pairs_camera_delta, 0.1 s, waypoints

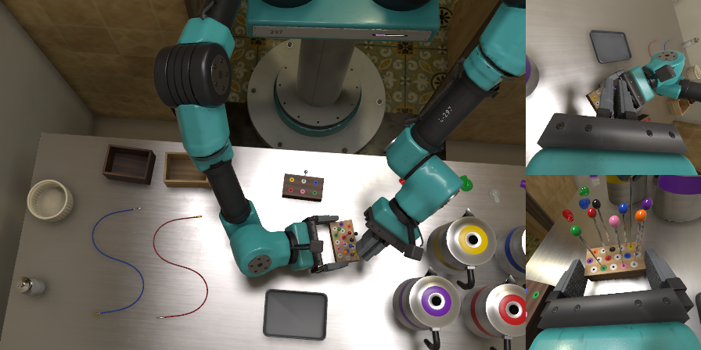R 157 147 1200, 93 -5 36, 16 95 -27, 90. L 203 148 1096, -61 69 40, -79 -57 -22, 6. Camera 1230, -1 -27 -96

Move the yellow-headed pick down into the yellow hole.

R: position x=+0 y=+1 z=+0 rotation rx=+0.0 ry=+0.1 rz=+0.5 grip=-8 | L: position x=+0 y=+1 z=+3 rotation rx=+0.0 ry=+0.1 rz=-0.1 grip=-2
